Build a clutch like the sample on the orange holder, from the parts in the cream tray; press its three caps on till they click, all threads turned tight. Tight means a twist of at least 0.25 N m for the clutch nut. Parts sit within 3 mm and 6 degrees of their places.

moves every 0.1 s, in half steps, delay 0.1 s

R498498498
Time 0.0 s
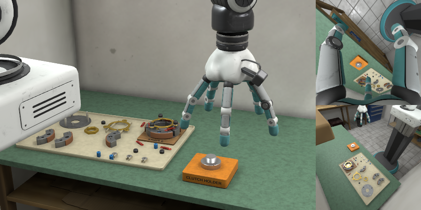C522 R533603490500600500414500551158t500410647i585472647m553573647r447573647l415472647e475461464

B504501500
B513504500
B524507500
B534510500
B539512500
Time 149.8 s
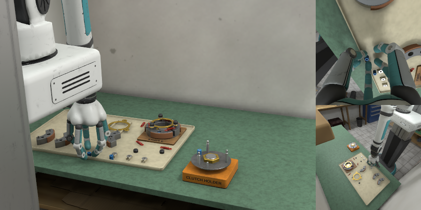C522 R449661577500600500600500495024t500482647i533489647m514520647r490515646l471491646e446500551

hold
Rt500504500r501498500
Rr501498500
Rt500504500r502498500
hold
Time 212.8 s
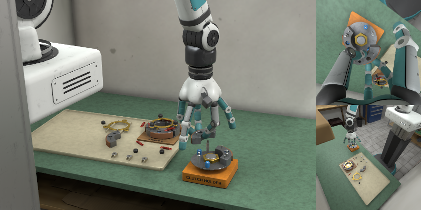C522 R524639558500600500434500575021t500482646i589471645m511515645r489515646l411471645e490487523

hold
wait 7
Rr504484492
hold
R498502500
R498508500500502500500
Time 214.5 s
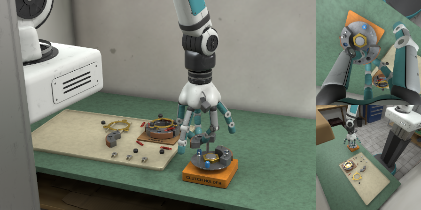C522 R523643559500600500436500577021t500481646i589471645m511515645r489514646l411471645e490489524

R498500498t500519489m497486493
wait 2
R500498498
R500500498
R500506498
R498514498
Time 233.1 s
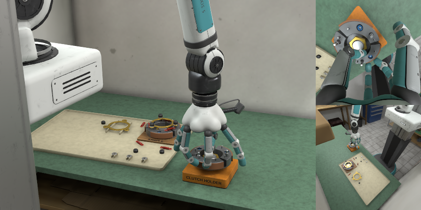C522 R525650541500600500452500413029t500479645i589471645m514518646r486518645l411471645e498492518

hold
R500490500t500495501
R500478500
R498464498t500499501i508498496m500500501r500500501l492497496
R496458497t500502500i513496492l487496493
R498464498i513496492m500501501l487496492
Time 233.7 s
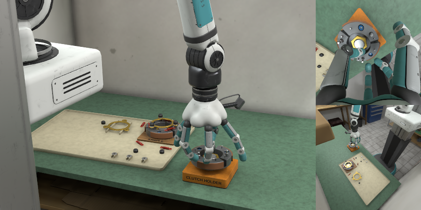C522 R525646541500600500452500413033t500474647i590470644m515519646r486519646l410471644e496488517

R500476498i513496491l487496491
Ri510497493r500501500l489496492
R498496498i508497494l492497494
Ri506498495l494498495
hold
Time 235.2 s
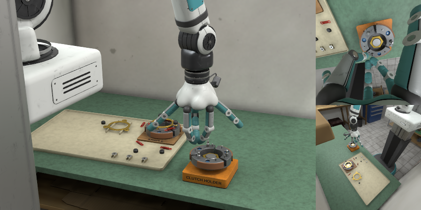C522 R520639549500600500511500401006t500489645i613464629m507508646r493509646l388463630e490483520

R481502533500428500500t500507496i497501502m495495496r505494496l503501503
R482500531500428500500t500499501i501500499m499501500r501501500l499500499
R482502531502428500500t500501500i500500501m497498499r503499499l501500501
R481504533502428502500t500498501i497501503m499501500r501501500l502501502
R483504533500428502500t500497502i501500499m500502501r501502501l497499497
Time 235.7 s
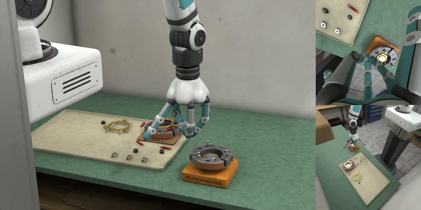C522 R515640559500600500572500431002t500492645i612464630m507506645r493507645l390464632e486485525

R483502533500428500500
R482502531502428500500i504499496r501501501
R482504531502428500500l497499497
R484506531500428500500i504499496
R483506533500428500500i504499496
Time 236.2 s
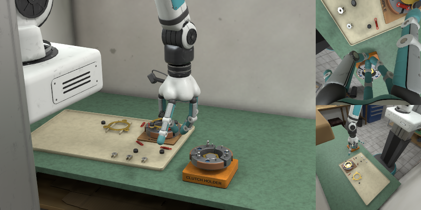C522 R511641568500600500600500494006t500489647i608465633m507508646r493509647l390464632e482488530

R483506533502428500500i504499496l497499497
R482506531502428500500
R482506531500428500500
R482508531500428500500
R484508531500430500500
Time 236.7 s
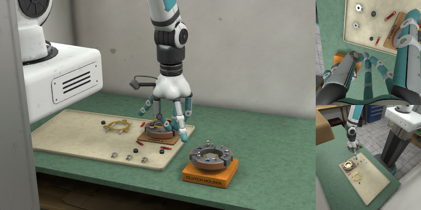C522 R506643578500600500581500559006t500489647i608465634m507508646r493509647l389464630e479492535

R486510528500436502500i504498496
R489510524502446502500
R491510517502458500500
R492508511500470500500
R496506507500484500500
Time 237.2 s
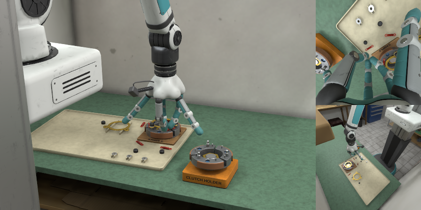C522 R502647586500600500537500593006t500489647i609465633m507508647r493509647l388464630e476496540

Ri504499496
hold
R501498496502500500500
hold
hold
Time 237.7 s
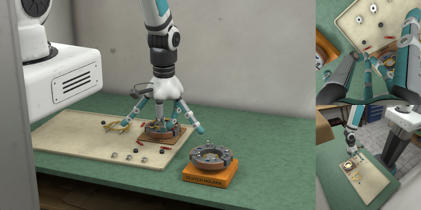C522 R501648587500600500530500596006t500489647i609465633m507508647r493509647l388464630e476498540

hold
hold
hold
R501498496
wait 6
R503524496
R503546494
R503550496
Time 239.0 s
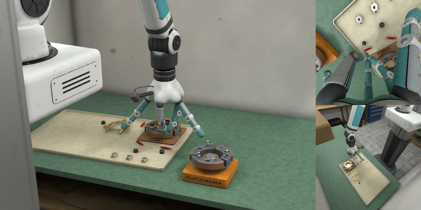C522 R501651586500600500530500596006t500489647i609465633m507508647r493509647l388464630e477499541

R502542498
R501532496
R499520496
R500510498
R500506500
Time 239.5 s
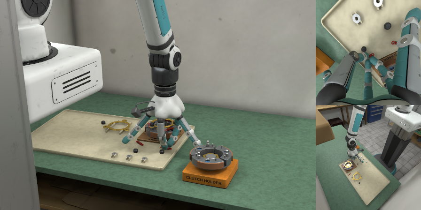C522 R502661586500600500530500596006t500489647i609465633m507508647r493509647l388464630e479508544

R498502502500498500500
R493500503500494500500
R487498506500492500500
R482498507500494500500
R479498504500500500500
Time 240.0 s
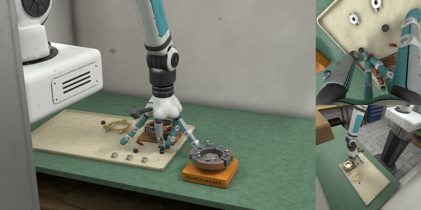C522 R500662588500600500525500597006t500489647i609465633m507508647r493509647l388464630e478509545

R475498501500506500500
R476498497500512500500
R477498491500516500500
R478498489502516500500
R478500489502514500500
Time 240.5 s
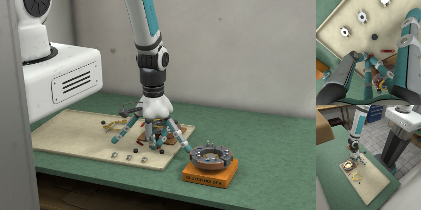C522 R493661588500600500534500594006t500489647i609465633m507508647r493509647l388464630e474508546

R484500489500510500500
R491498492500506500500
R497496495
R500494498
R500494498
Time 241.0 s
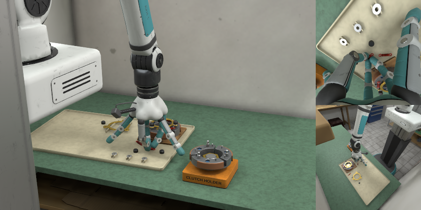C522 R490661586500600500541500591006t500489647i609465633m507508647r493509647l388464630e472506546

hold
hold
hold
R500486498500502500500
R500472500500504500500
R495462503500512500500
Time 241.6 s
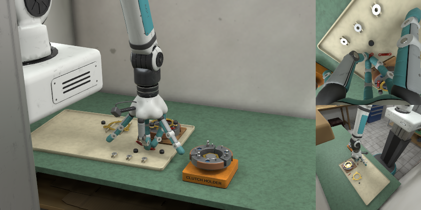C522 R490660586500600500541500591006t500489647i609465633m507508647r493509647l388464630e472505546

R490460510500522500500
R484458517500534500500
R481460523500544500500
R481468523500546500500
R481476523500544500500
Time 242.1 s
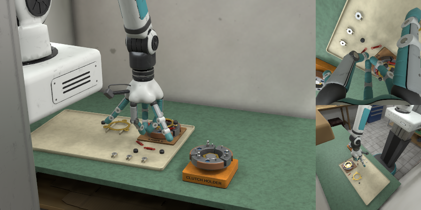C522 R487649590500600500563500578006t500489647i609465633m507508647r493509647l388464630e468498544

R486488518500536500500
R489500512500526500500
R495504505500514500500
R500504500
hold
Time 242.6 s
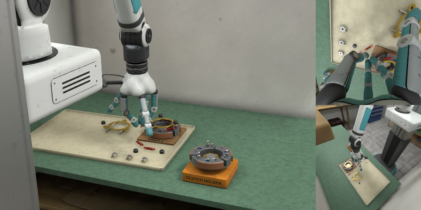C522 R483647595500600499583500556006t500489647i609465633m507508647r493509647l388464630e465497545

hold
hold
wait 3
R498522498
R498546498
R498550500
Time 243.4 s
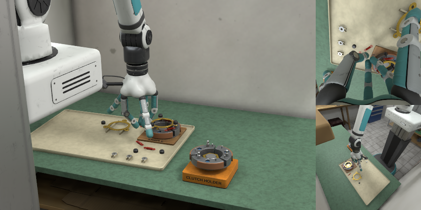C522 R483650595500600500583500556006t500489647i609465633m507508647r493509647l388464630e465499546

R500542498502500500500
R500530498
R501518496
R500510498
R500506498
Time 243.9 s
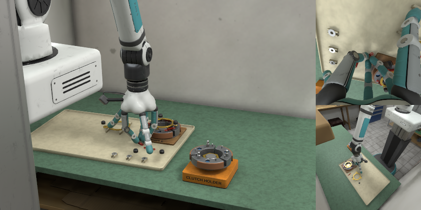C522 R483660595500600500583500556006t500489647i609465633m507508647r493509647l388464630e466508549

R498502498500494500500
R495498495500488500500
R489498492500476500500
R485498491500462500500
R483498491500456500500
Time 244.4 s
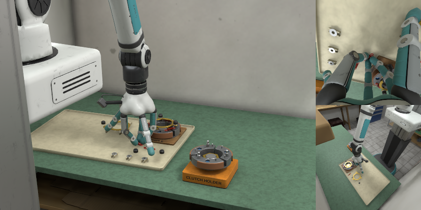C522 R481661595500600500577500564006t500489647i609465633m507508647r493509647l388464630e466508550

R483498491500458500500
R487498491500470500500
R493498495500482502500
R497496495
R501494496502498500500
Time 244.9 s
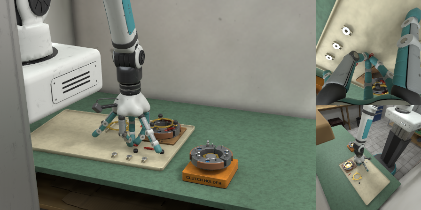C522 R478661593500600500552500585006t500489647i609465633m507508647r493509647l388464630e464507550

hold
R500496498
hold
hold
R500484500500502500500
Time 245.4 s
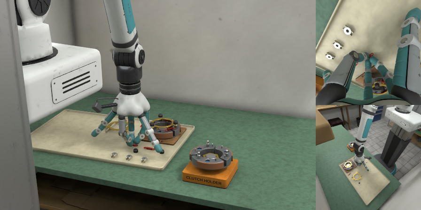C522 R478661593500600500552500586006t500489647i609465633m507508647r493509647l388464630e464507550

R502468502500504500500
R505462515500516500500
R507464528500532500500
R510466545500548500500
R512470553500560500500
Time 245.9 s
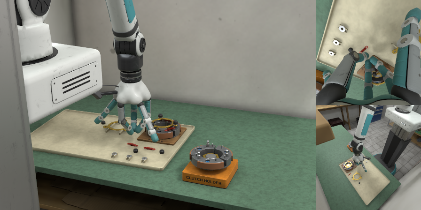C522 R479653598500600500566500575006t500489647i609465633m507508647r493509647l388464630e463502548

R512474562500566500500
R512476565500570500500
R514480566500572500500
R514484566500572500500
R512490562502566500500
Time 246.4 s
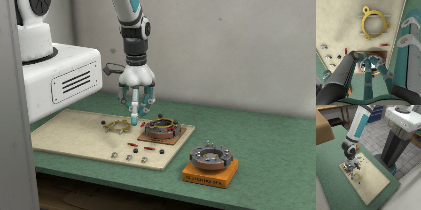C522 R482647616500600499598500519006t500489647i609465633m507508647r493509647l388464630e462507550

R510496551502558500500
R509500538500544500500
R507504528500532500500
R503506515502518500500
R501504504
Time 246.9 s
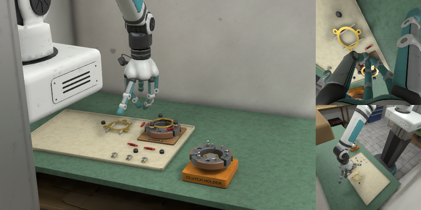C522 R484647628500600499597500475006t500489647i609465633m507508647r493509647l388464630e462518553

hold
hold
hold
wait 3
R501522496
R501546496
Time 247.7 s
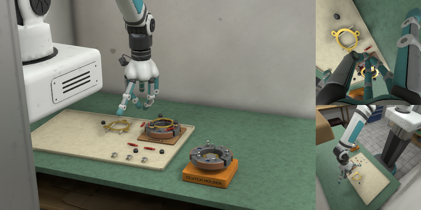C522 R484648629500600500597500474006t500489647i609465633m507508647r493509647l388464630e462519554

R500552498
R500542500
R498530498
R499518496
R501510496
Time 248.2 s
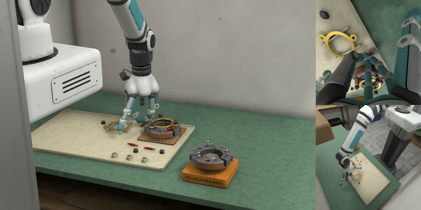C522 R484660629499600500597500474006t500489647i609465633m507508647r493509647l388464630e463530555

R501506496
R499502494500502498500
R496500491500504500500r500501500
R489498484500506500500
R486498477500508500500
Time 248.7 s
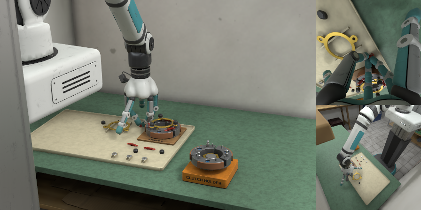C522 R483661628500600500596500472005t500489647i609465633m508508647r494508646l388464630e462531555

R487498473500508500500
R489498473500506500500r500502501
R491498472
R494498470502498500500
R496498471502490500500
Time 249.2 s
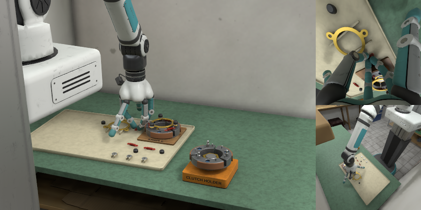C522 R480661621500600500595500468006t500489647i609465633m508508647r493509647l388464630e461524555

R498498471500482500500
R498498471500476502500
R496498471500478502500
R493498472500486500500m498501500
R489498471500498500500r501500500
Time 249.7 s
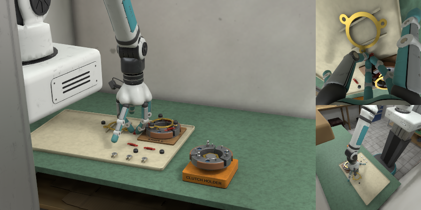C522 R478661614500600500599500485006t500489647i609465633m508507646r493509647l388464630e462518554

R487498475500512500500m497502500r500499499
R484498477500522500500m498501500
R484498477500530500500m499500500r501499499
R484498477500536500500
R484498477500540500500
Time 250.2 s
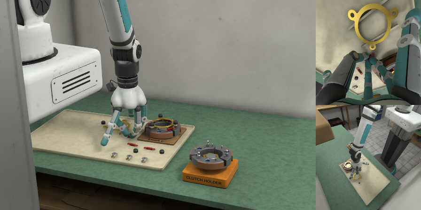C522 R475661607500600500595500467007t500489647i609465633m507509647r492509647l388464630e460514553

R483498474500542500500
R482498476500544500500
R481498480500542500500
R487498483500530502500
R492498488500518500500
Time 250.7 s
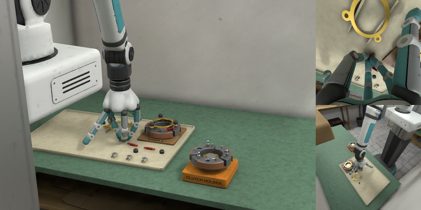C522 R470661602500600500575500434007t500489647i609465633m507509647r493509647l388464630e458510553

R497496493500510500500
R498492498
hold
hold
hold
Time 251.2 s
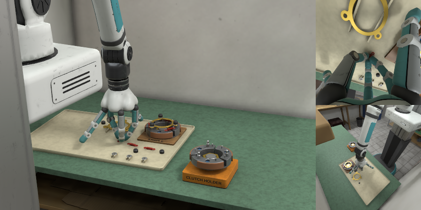C522 R469661601500600500570500429007t500489647i609465633m507509647r493509647l388464630e457509552

R500488498
R500476498
R500464498
R501460496
R502464498
